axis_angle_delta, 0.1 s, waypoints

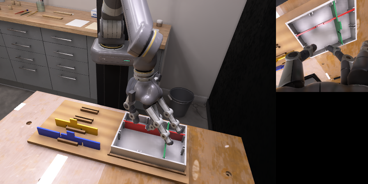R 634 156 994, 6 9 -99, 64 76 11, 32, tips 0 -29 176, 30 124 158, 0 26 178, -30 122 159. Camera 1107 81 1455, -81 8 -58, 3 100 9

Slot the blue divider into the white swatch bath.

position: 0.1 -8.9 0.0; rotation: -0.02 0.00 -1.00 22.6; gripper: 3.3; thumb: 0.0 0.0 0.0; index: 0.0 0.1 -0.1; middle: 0.0 0.1 0.0; ring: 0.0 0.2 -0.2
